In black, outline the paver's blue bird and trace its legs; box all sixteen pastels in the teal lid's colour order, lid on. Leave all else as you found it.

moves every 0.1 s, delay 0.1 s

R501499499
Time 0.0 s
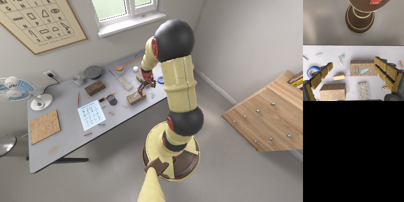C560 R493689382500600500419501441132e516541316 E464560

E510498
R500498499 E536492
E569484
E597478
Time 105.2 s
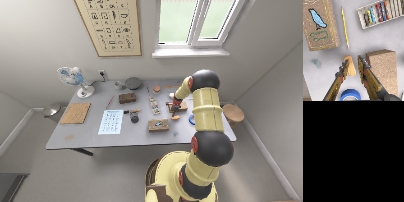C553 R558728378499600501507499600030e554570321 E497553

R562499466499517499500
R562500466499517499500
R562500466500517499500
R561500466500516499500
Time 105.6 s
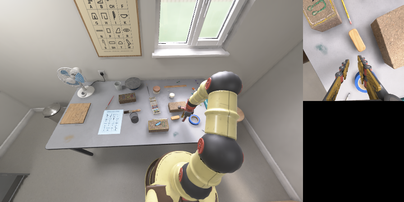C553 R583728364499600501530500595030e569568315 E497553

R561501466499515499500
R561501466499515499500
R561501466499514499500
R559501467500513499500
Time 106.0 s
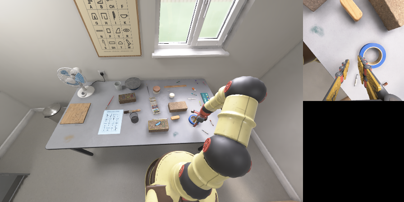C553 R608729351499600501550500586030e584568308 E497553

R553501471500510498500
R546500474499508498500
R537499479499506499500
R529499484499504499500
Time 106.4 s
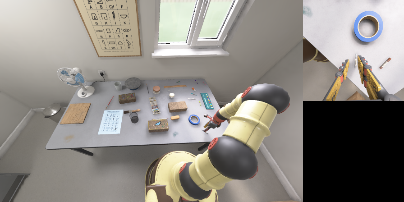C553 R630730339499600501563500578030e596569300 E497553

R519500490500503499500
R511499494
R505498497
R502498498
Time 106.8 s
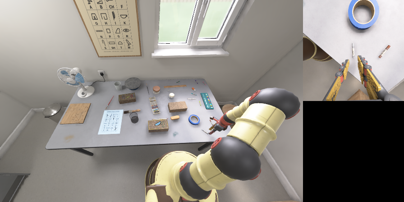C553 R639731334499600501567500575030e601571297 E497553

hold
hold
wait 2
R498498500
hold
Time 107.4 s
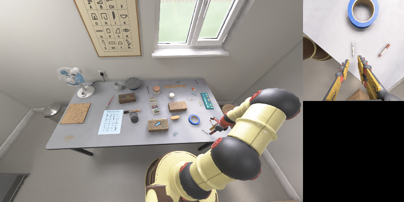C553 R639731334500600501567500575030e602571297 E497553

hold
hold
R496502502
R491507505
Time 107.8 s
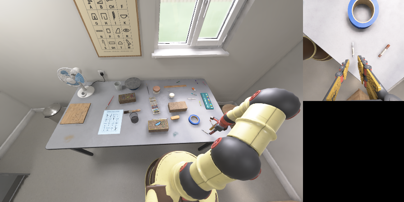C553 R639731334500600501567500575030e601571298 E497553

R485514510
R483519513499500499500
R485522511
R491520506500500500478
